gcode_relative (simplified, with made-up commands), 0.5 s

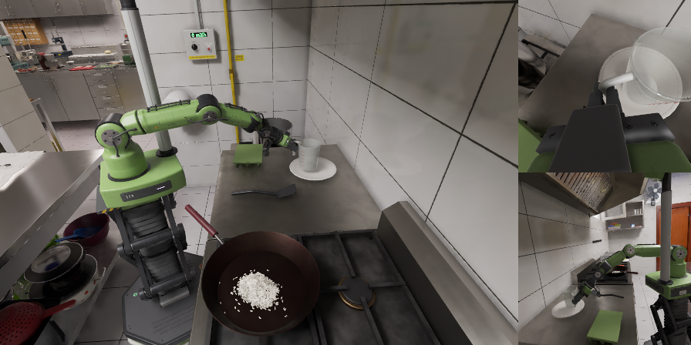R 63 713 99, -8 75 -65, 98 17 8, 11. Camera 986 81 672, -76 36 -54, 45 89 -4

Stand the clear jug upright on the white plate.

G91 G1 X-0.1 Y0.5 Z-20.5 A0.1 B-0.2 C0.0 S0.2
